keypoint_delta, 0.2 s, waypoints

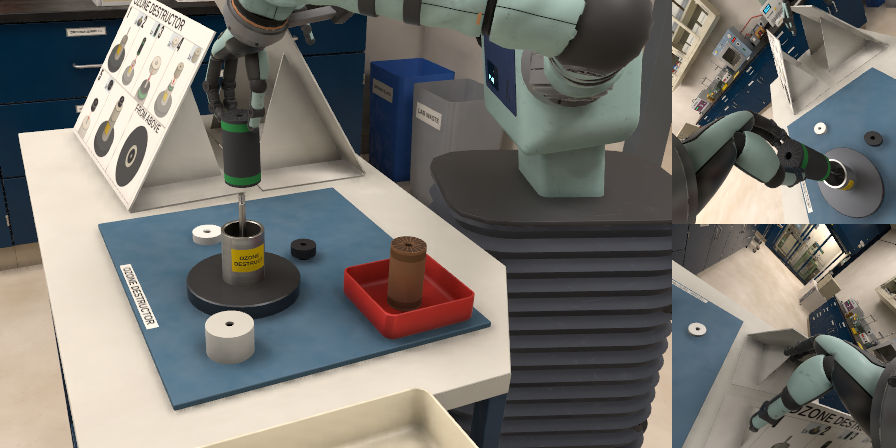R -82 227 1118, 0 100 0, -100 0 -6, 81, tips 13 -10 103, 18 89 104, 3 90 105. L -100 247 787, 0 100 0, 65 0 -76, 35, tips 13 -13 105, 18 -61 105, 3 -60 105. Base. Camera 1341, 1 43 90, 100 -3 0

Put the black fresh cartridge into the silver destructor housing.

R500500500500500500500500500 L499508500490500511509500489t502478495i499513497m501509497 B500500500
